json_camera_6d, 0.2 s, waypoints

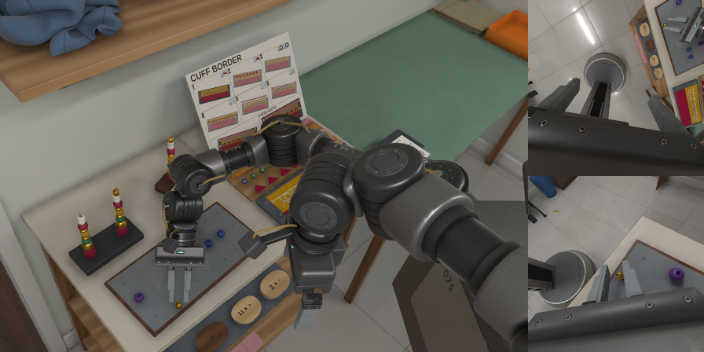R -196 277 1092, -5 100 3, -99 -4 -12, 22. L 48 161 703, -12 68 73, -9 -74 67, 110. Base. Camera 1060, 12 -68 -73
{"right": {"position": [-0.196, 0.277, 1.092], "rotation": [0.115, 0.036, -0.993, -0.992, -0.042, -0.117], "gripper": 0.022}, "left": {"position": [0.048, 0.161, 0.703], "rotation": [-0.989, -0.013, -0.148, -0.091, -0.735, 0.671], "gripper": 0.110}, "base": [0.000, 0.000, 0.000]}

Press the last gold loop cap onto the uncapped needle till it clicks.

{"right": {"position": [-0.197, 0.278, 1.092], "rotation": [0.114, 0.038, -0.993, -0.992, -0.043, -0.115], "gripper": 0.022}, "left": {"position": [0.048, 0.162, 0.702], "rotation": [-0.989, -0.013, -0.148, -0.091, -0.736, 0.671], "gripper": 0.110}, "base": [0.000, 0.000, 0.000]}
